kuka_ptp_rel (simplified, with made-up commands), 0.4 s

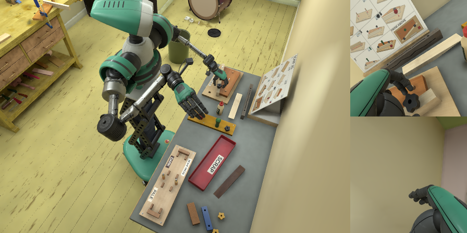R joints 83 66 -56 134 -163 103 -79, 479 -297 611, 81 -14 -57, 32 -71 63, 96, tips 15 -12 123, 21 106 124, 4 106 125, -13 107 122, -28 104 102. L joints -15 54 -7 112 27 -52 39, 408 361 90, 0 0 -100, -99 -16 0, 45, tips 15 -17 124, 24 -76 125, 6 -76 126, -10 -40 66, -22 -39 60. Torso joints 453. Base. Camera 627 -888 1375, -25 54 -81, 91 42 0

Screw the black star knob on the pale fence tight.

R: PTP_REL {A1 0.05, A2 -0.10, A3 -0.01, A4 0.05, A5 -0.03, A6 0.14, A7 -0.03}
L: PTP_REL {A1 10.68, A2 -20.29, A3 -2.93, A4 -3.00, A5 -27.40, A6 -31.45, A7 29.87}
L: GRIP(44.4)
